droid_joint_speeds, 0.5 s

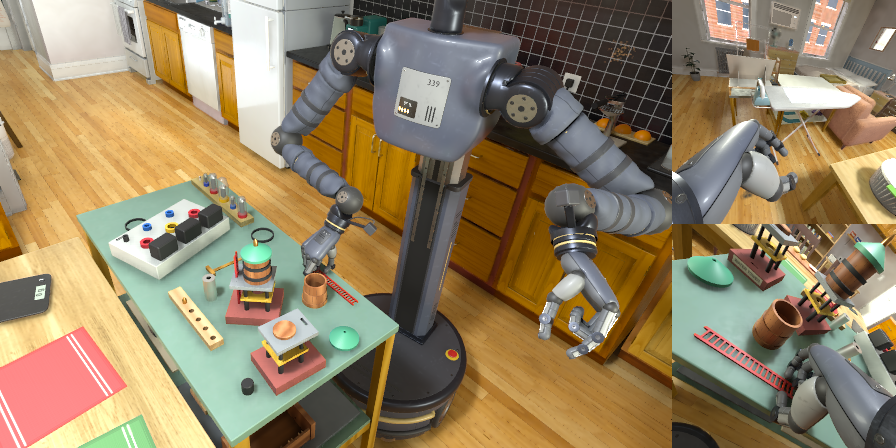R joints 14 35 -76 116 -15 -84 91, 331 -108 739, 0 0 -100, 98 -20 0, 10, tips 18 29 106, 18 65 107, 6 43 75, -10 40 66, -21 39 60. L joints -12 59 14 128 17 -78 119, 498 461 1056, 72 -15 -68, -21 -98 0, 15, tips 15 -26 124, 15 -68 125, 6 -44 74, -10 -40 66, -22 -40 60. Torso joints 753. Base. Camera 1061 444 1547, -67 -47 -57, -60 80 6

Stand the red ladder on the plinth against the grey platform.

[0.00, 0.00, 0.00, 0.00, 0.00, 0.00, 0.00, 0.96, -0.001, 0.004, -0.003, 0.000, -0.009, -0.003, 0.000, 0.000, -0.006, 0.000, 0.000, -0.004, -0.001, 0.000, -0.005, 0.00, 0.00, 0.00, 0.00, 0.00, 0.00, 0.00, 0.85, 0.000, 0.000, 0.000, 0.000, 0.000, 0.000, 0.000, 0.000, 0.000, 0.000, 0.000, 0.000, 0.000, 0.000, 0.000, 0.000, 0.000, 0.000, 0.000]
